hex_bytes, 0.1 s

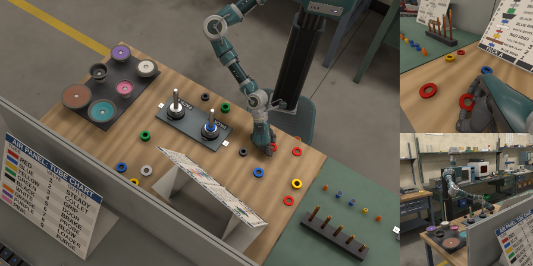R 359 1659 947, 48 87 -13, -24 -1 -97, 22, tips 17 20 106, 17 71 107, 6 44 73, -10 40 65, -21 39 59. Base. Camera 2506, 3 85 52, 100 -4 0

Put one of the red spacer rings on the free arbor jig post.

8127FF7E3800800800EF88008108028047F07FF8008017EC8008007EF8057FD7EE800800800
